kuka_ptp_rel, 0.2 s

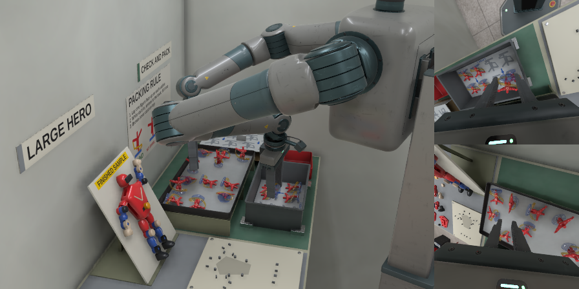R joints 79 14 -107 72 -73 65 21, 602 1 160, -26 23 -94, 46 -82 -33, 27. L joints 65 9 -109 119 -130 75 124, 349 -86 124, 4 -19 -98, -11 97 -19, 48. Torso joints 911. Base. Camera -278 1175 907, 51 -75 -41, -82 -57 2

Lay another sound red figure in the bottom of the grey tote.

R: PTP_REL {A1 2.34, A2 -4.55, A3 -3.56, A4 -0.14, A5 -5.94, A6 -0.15, A7 6.67}
L: PTP_REL {A1 -2.61, A2 -4.80, A3 0.96, A4 -3.27, A5 2.66, A6 6.06, A7 9.69}
L: GRIP(44.1)
